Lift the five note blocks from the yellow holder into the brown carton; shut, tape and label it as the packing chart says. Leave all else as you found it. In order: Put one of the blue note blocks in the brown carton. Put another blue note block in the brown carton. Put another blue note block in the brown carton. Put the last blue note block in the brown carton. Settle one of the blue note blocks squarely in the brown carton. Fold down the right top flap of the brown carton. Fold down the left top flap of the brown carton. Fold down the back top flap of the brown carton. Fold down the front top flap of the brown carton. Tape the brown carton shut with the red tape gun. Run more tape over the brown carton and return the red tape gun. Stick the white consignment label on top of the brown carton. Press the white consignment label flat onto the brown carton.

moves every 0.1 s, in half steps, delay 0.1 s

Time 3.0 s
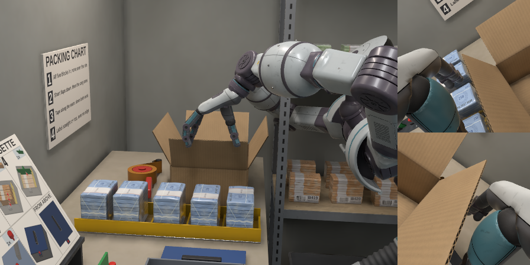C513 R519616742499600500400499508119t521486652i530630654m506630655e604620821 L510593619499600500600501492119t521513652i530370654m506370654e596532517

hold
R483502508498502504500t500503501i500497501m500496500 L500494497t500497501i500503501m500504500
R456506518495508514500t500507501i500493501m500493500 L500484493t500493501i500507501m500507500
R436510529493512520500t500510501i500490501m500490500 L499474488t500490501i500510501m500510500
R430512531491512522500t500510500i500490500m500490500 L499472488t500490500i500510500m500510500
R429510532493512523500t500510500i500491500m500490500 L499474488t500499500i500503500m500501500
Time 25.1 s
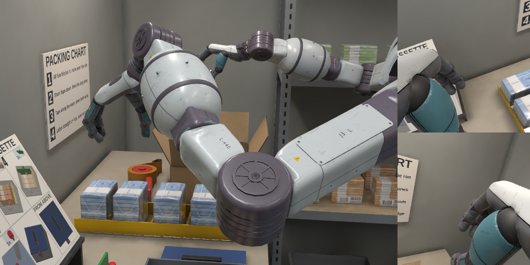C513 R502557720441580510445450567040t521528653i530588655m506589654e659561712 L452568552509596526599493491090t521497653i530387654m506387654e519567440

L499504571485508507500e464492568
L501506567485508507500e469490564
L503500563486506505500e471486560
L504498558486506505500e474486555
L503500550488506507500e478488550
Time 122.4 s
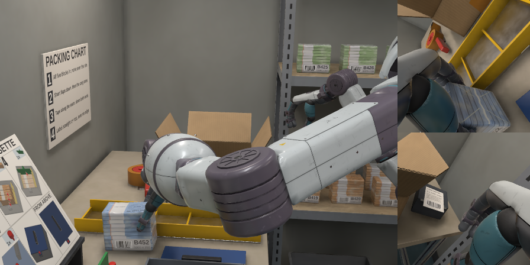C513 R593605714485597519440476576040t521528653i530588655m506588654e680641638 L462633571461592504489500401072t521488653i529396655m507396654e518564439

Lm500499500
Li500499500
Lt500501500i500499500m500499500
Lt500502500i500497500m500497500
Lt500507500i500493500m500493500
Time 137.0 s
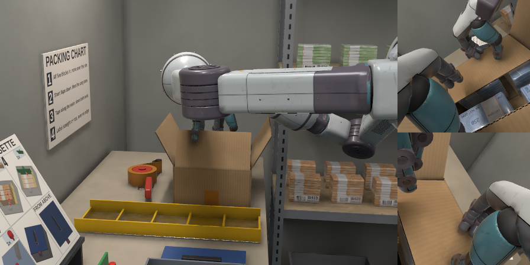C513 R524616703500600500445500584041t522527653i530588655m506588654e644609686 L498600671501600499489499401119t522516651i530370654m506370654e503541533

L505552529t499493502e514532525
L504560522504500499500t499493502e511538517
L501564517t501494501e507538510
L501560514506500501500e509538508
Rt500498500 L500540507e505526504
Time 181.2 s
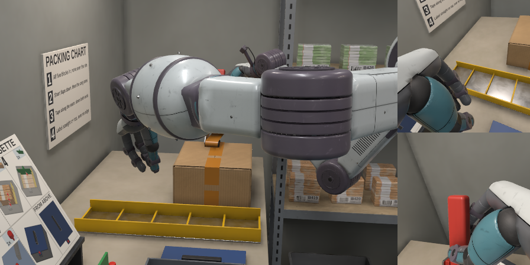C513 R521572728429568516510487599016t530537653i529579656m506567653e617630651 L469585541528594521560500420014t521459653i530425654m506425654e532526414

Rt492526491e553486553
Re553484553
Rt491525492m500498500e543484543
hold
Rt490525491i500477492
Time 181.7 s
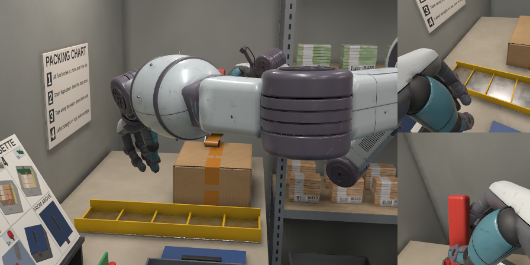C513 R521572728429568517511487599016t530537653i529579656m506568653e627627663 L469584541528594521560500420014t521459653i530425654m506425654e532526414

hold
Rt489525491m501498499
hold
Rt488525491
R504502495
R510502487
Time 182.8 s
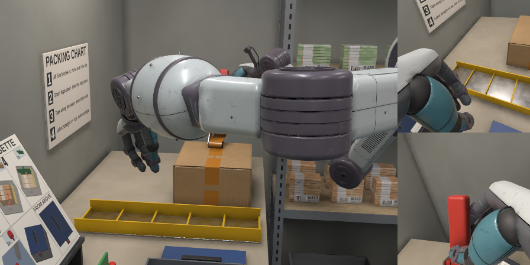C513 R524572723428568516511487599016t528537653i529579656m506569654e630628661 L469584541528594521560500420014t521459653i530425654m506425654e532526414

R497506460e506506491
R494506456505498496500e501508489
R493506455e497508487
R493508458505500496500t486525491i500476492m500498499e497508487
R492506456505500496500e497506487
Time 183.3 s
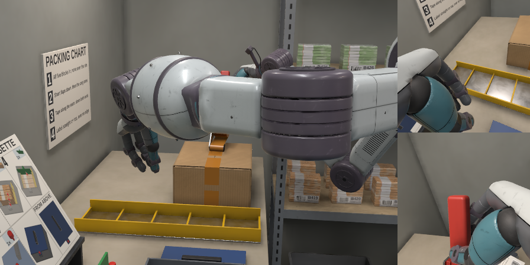C513 R524572713428568516510488599016t528537653i529579656m506569654e629630658 L469585541528594521560500420014t521459653i530425654m506425654e532526414

R493508455e499506486
R493506455505500496500e499506486
R493508455e497508487
R493506458e497508487
R492508456505498496500e497508487
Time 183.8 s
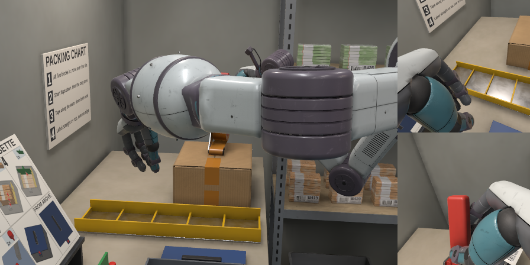C513 R523572702428568515511489599017t527537653i530579656m506569654e626632654 L469584541528594521560500420014t521459653i530425654m506425654e532526414

R493506458e497506487
R494508456e499506486
R493506455505500496500e499506486
R493506455e497504487
R492508456e499506488
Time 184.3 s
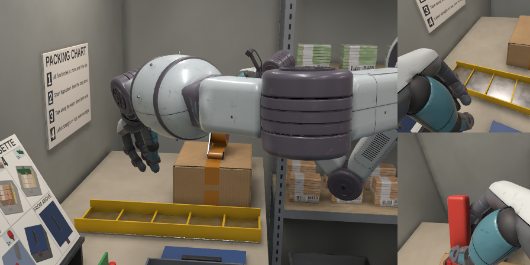C513 R522572691428568514511491599017t527537653i530579656m506569654e624634649 L469584541528594521560500420014t521459653i530425654m506425654e532526414

R493508458e497506487
R493506458e497506487
R494506469e501504492
R496508485e506502501
Re508500507
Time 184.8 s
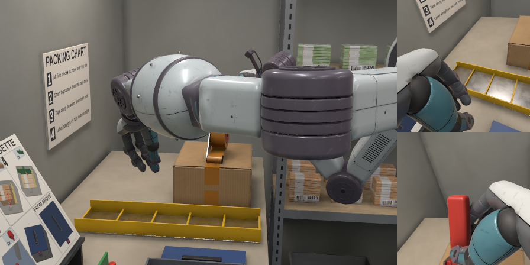C513 R521572681428568514511491599017t527537653i530579656m506569654e621635644 L469584541528594521560500420014t521459653i530425654m506425654e532526414

hold
R497506502505498496500
R499518516496498498500
R502532532486500498500
R504542542480500500500
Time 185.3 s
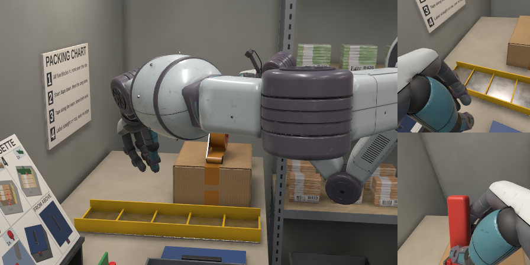C513 R521573681428568511510495599017t527537653i530579656m506569654e621635644 L469584541528594521560500420014t521459653i530425654m506425654e532526414

R503544543477500500500e507506490
R504546545477500500500e505504494
R503540543479500499500e502502496
R499504518495500496500e493494508
R494462489516502495500e487484525
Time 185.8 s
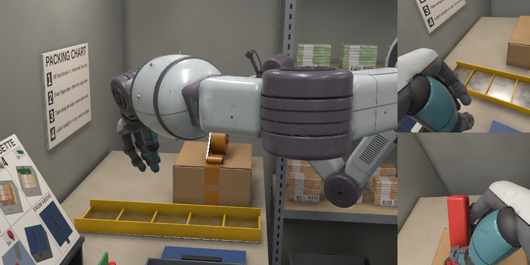C513 R522582691426566493509521597017t527537653i530578656m506569654e619636640 L469584541528594521560500420014t521459653i530425654m506425654e532526414

R488432469529502495500e478476537
R488418461532502496500e472468542
R483422452532500496500t491524492i499476491m501494498e468466537
R477432444529500495500i499478491m501491496e465466530
R471442439528498497500e460468520
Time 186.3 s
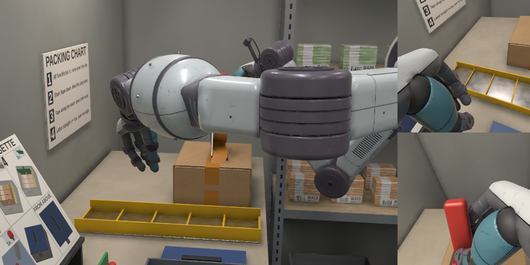C513 R520567684428569505511504599017t516537652i530575655m506575656e612630647 L469584541528594521560500420014t521459653i530425654m506425654e532526414

R467440437526498498500t501523493i500482493m500489495e455466514
R466442436526498498500t506524493i500487495m500488495e443474488
R467440434523498497500t509525494i499489496m500487495e435476471
R478460451516500498500t509525493
Rt510525493
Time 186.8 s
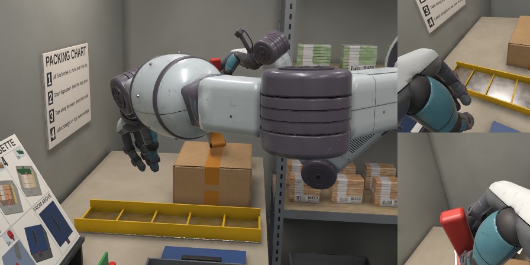C513 R513554671430569519510483598015t508536652i531569653m507575656e598623647 L469584541528594521560500420014t521459653i530425654m506425654e532526414

R502498499501500502500
Rt510526493i499486494
R501498502
Rt510526492m500489495
Rt510527492m500490495
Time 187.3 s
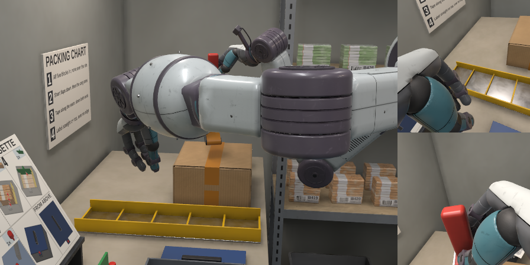C513 R511550667430568522511479597016t513536653i529571654m506573656e596621646 L469584541528594521560500420014t521459653i530425654m506425654e532526414

R498500497
Rt510527492
hold
hold
R502500499
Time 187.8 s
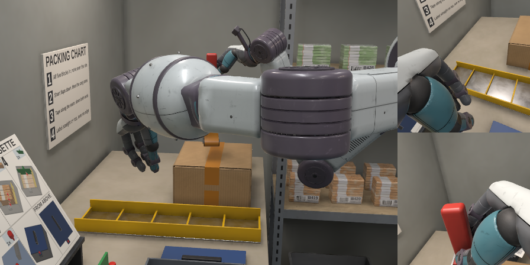C513 R510550666430568522510479597017t516535653i529573654m506572655e596622646 L469584541528594521560500420014t521459653i530425654m506425654e532526414

Rt509528491i500483493m500493496e504498509
Re510488533
Re516478553
Rt510528491m500493497e519472564
Re519472561
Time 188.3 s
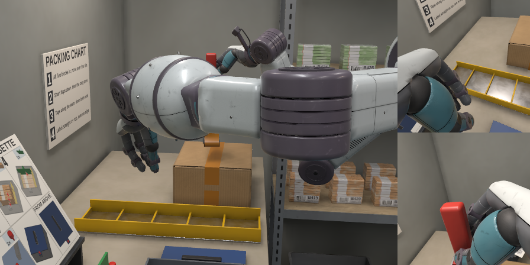C513 R510550666430567523511478597017t518535653i530573654m506572655e598620652 L469584541528594521560500420014t521459653i530425654m506425654e532526414

Re513478543
hold
hold
hold
hold
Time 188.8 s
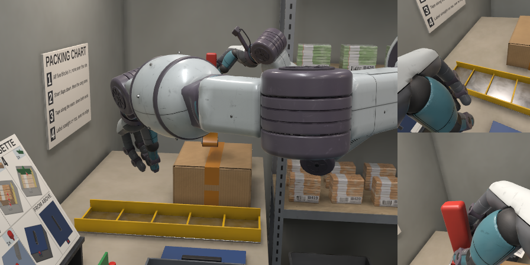C513 R510550666430567523511478597017t520535653i530574654m505571655e601616660 L469584541528594521560500420014t521459653i530425654m506425654e532526414

hold
R462496504504486492500
R422494504509472486500e479474516
R400492504512466483500e476464521
R401494503512466483500e476464521
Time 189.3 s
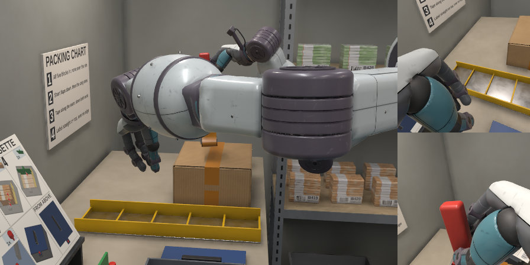C513 R503550666432571518500476597017t520535653i530574654m505571655e598613661 L469584541528594521560500420014t521459653i530425654m506425654e532526414

R406494502513464485500t508528491i499481493m501494498e476464518
R410498501513464485500e477466520
R414504503512464486500e482468519
R415510504512464486500e483468518
R418516505512464486500e485470517
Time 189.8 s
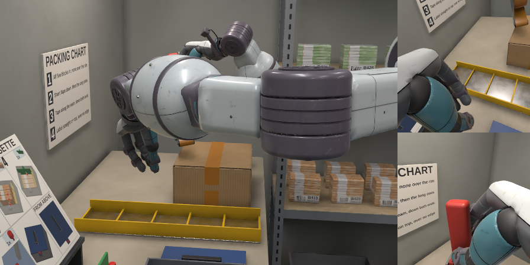C513 R479550666440580507467468589017t523535653i529575655m506570655e592604666 L469584541528594521560500420014t521459653i530425654m506425654e532526414

R419520506513464485500e484468515
R422520507513466485500e481466515
R425520504512466486500e480464513
R428522502511464484500e477464510
R431524505511464484500t503527491i500480492m500496498e476462508
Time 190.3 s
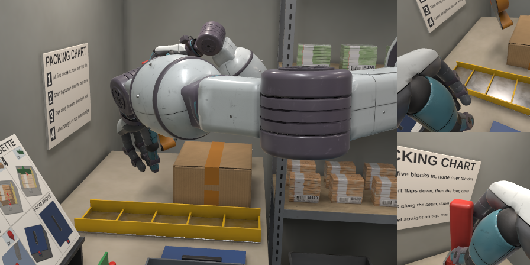C513 R458556667452588499438466571016t525535653i529575655m506570655e586595670 L469584541528594521560500420014t521459653i530425654m506425654e532526414

R439530506513464485500e482464509
R452538509513466485500e487470510
R471548515512466486500e500482513
R487558520512466486500t501527491i500481493e511490517
R499566521513466485500e517494519
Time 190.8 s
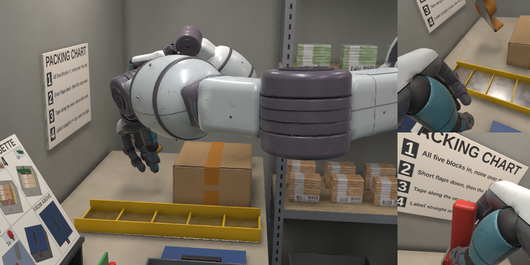C513 R445566668467594497415472544016t525536653i529574654m506571655e581586672 L469585541528594521560500420014t521459653i530425654m506425654e532526414

R504568522512464483500
R504568522512464483500
R505568524511466484500m501493496
R509570526512466483500
R513570527512466483500
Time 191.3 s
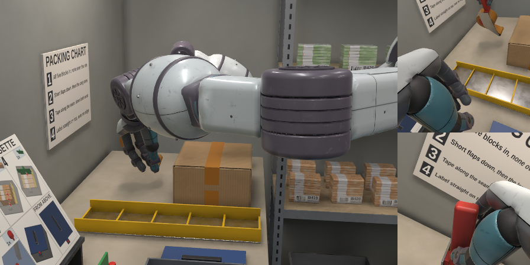C513 R445583673480598499403481516017t524536653i531573654m506572656e584584676 L469584541528594521560500420014t521459653i530425654m506425654e532526414

R516570528512466483500
R518570529512466483500
R516570528512466483500
R514568522513468485500
R511568501514480489500
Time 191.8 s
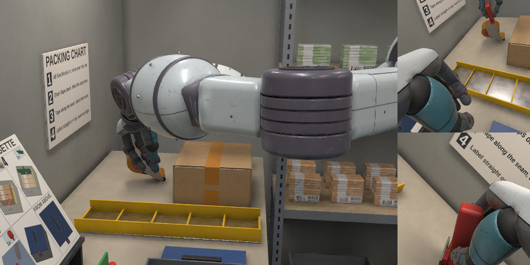C513 R450604681496600507402497482017t523536653i531573654m506573656e585582677 L469584541528594521560500420014t521459653i530425654m506425654e532526414

R508570484515492496500
R504568472514498502500
R504570469510500503500
R503572465500500503500
R502576466492500503500
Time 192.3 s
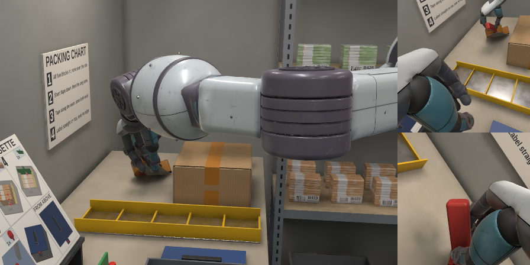C513 R452621678500598520404506473017t523537653i531576655m506573655e586588675 L469585541528594521560500420014t521459653i530425654m506425654e532526414

R501574469491500502500t501525492
R501568472492500503500
R501556479498498504500e513524490
R502548483502498503500i499478491m500494498e511518494
R500542487505498504500
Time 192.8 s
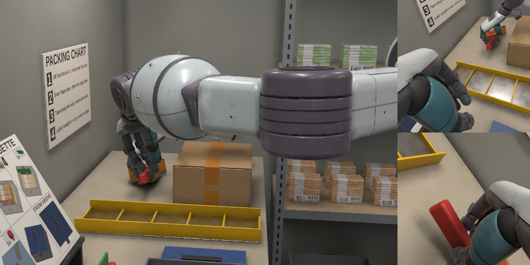C513 R452639670500599517404505474016t524537653i531576656m506571654e589596670 L469585541528594521560500420014t521459653i530425654m506425654e532526414

R501544489506500501500t500519494i499483494m500496499
R500528493t500507499i500495499m500499500
R498506497t500501500i500501500m500501500
Rt500501500i500502501m500502500
Rt500501499i500502500m500502500
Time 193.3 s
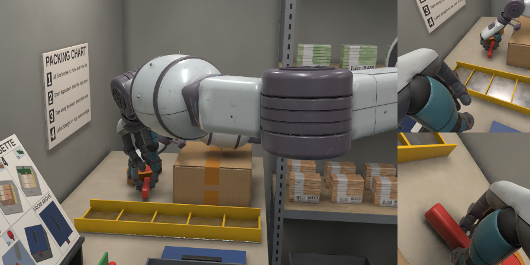C513 R452646668499598521404505474018t524534654i531576655m506571654e590599669 L469584541528594521560500420014t521459653i530425654m506425654e532526414

R500502500t500500499i500501500m500502500
Rt500498499i500503499m500503500
Rt499494500i500509499m500509500
Rt498493500i499507499m500510500
Rt498497500i499504500m500508500
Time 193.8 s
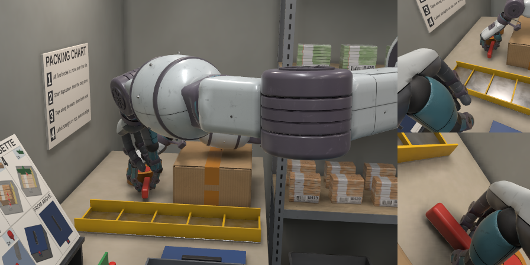C513 R452647668499598521404505474027t523532653i531581655m506576654e590599669 L469585541528594521560500420014t521459653i530425654m506425654e532526414

Rt499501500i499500500
Rt499503500i500499500
Rt500503500
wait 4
R502498503
hold
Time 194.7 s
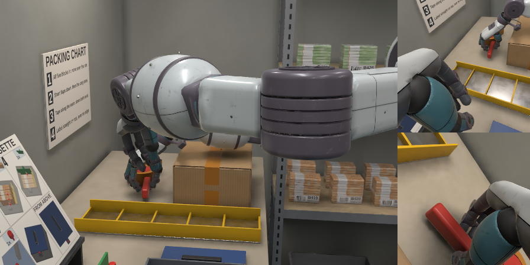C513 R452647668499598521404505474033t522531653i530585655m506584654e590599669 L469584541528594521560500420014t521459653i530425654m506425654e532526414

hold
R500500500
hold
R500494500i500499500m500499500
R500460503
R500418507501502502500t500505499i500496499m500498499
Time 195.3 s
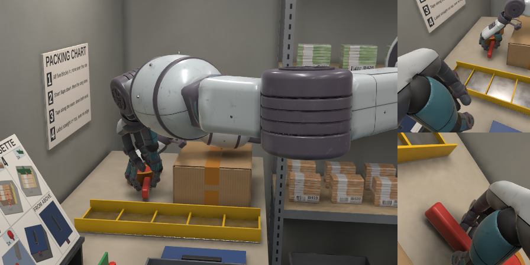C513 R453646669499598521404505474032t522531653i530584655m506584654e590599669 L469585541528594521560500420014t521459653i530425654m506425654e532526414

R507392522501508512500t500501500i500499500m500499500
R518396537503516520500t500502500i500498500
R528410549505520526500t499498501i500501501m500501501
R533416550503522528500i500501500
R547432552502522526500t500499500
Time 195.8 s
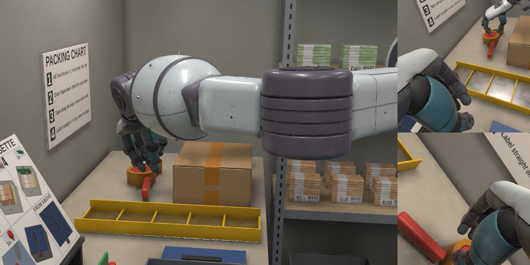C513 R455623675489597523402493483029t522533653i530582655m506583654e597597677 L469585541528594521560500420014t521459653i530425654m506425654e532526414

R563450553503524523500
R577466554503524523500
R589478553501524522500
R597488554500524520500
R601492553500524520500
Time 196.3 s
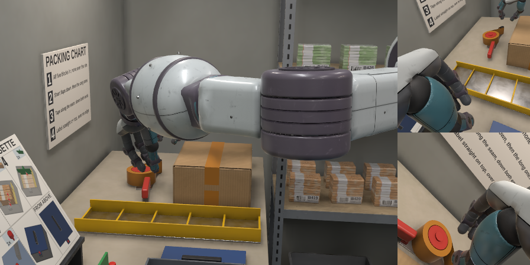C513 R473609690473592529405471505030t522533653i530583654m506583655e618602685 L469585541528594521560500420014t521459653i530425654m506425654e532526414

R604494554502524519500e616520517
R604496554502526519500e616518510
R601494553502526519500
R601494553500524520500
R603494552500524520500
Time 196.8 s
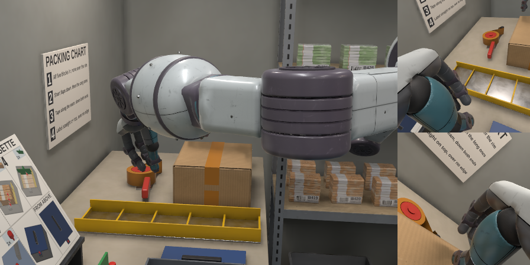C513 R499607704464586536415454525030t522533653i530583654m506583655e647608688 L469584541528594521560500420014t521459653i530425654m506425654e532526414

R603496552502526519500
R601496553502526519500
R601496553503526520500
R601496553503526520500
R601496553502526519500
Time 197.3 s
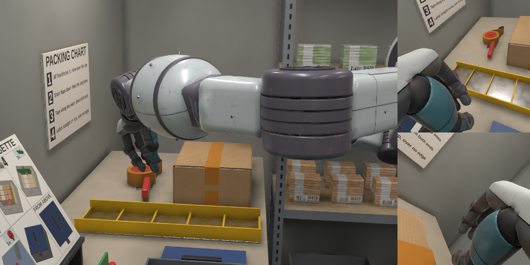C513 R525604718457579544432440541030t522533653i530583654m506583655e674613682 L469584541528594521560500420014t521459653i530425654m506425654e532526414

R601496553502526519500
R599500553502524519500
R587516544503522520500
R572534538507520520500e534558403
R545568523515514519500e513574379
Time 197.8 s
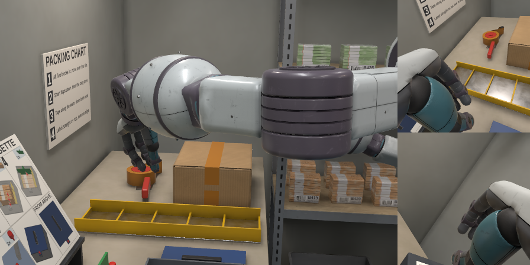C513 R548604731453570554453429552030t522532653i530583654m506584655e691623665 L469584541528594521560500420014t521459653i530425654m506425654e532526414

R523592510521506517500
R507578500516502511500
R502538496
hold
R501506502500500500500
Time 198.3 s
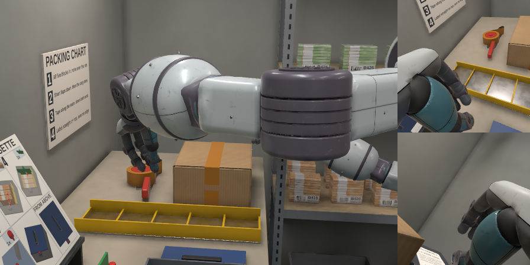C513 R552617734449559563463419546030t522532653i530583654m506584655e691637641 L469584541528594521560500420014t521459653i530425654m506425654e532526414

R501504502
hold
R500504500
R500528500505500504500
R503558500510500510500
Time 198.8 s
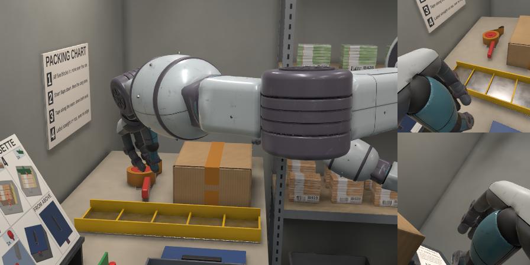C513 R553618734449559563463419546030t522532653i530583654m506584655e691637640 L469584541528594521560500420014t521459653i530425654m506425654e532526414

R504580499513500510500
R500576500514500512500
R492558506
R484538515505500504500
R481514527
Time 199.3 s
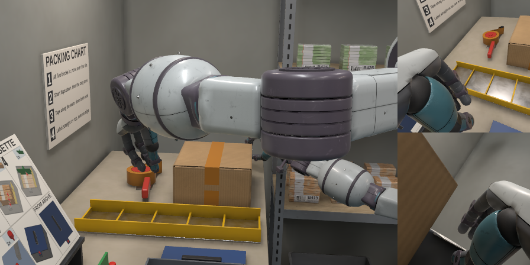C513 R552634735445548568469413537031t522532653i530583654m506584655e676648614 L469585541528594521560500420014t521459653i530425654m506425654e532526414

R478508530
R487502523
hold
R500500500
Rt500501500m500498499
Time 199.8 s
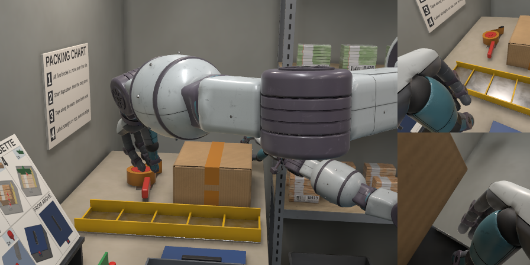C513 R549636740445548568470412537031t522532653i530583654m506584655e668649615 L469585541528594521560500420014t521459653i530425654m506425654e532526414

Rt500504500i500496500m500495499
R500500500m500495500
Rt500504500i500496500m500496500
Rt500503500i500496500m500496500
Rt500503500i500496500m500495500
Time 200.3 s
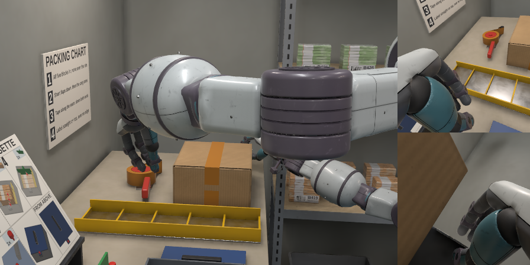C513 R548636740445548568470412537021t522537653i530579654m506578654e668649616 L469584541528594521560500420014t521459653i530425654m506425654e532526414

Rt499503500i500496500m500496500
Rt499503500i500495500m500496500
Rt500503500i500495500m500495500
Rt500503500i500495500
Rt500504500i500495500m500495500
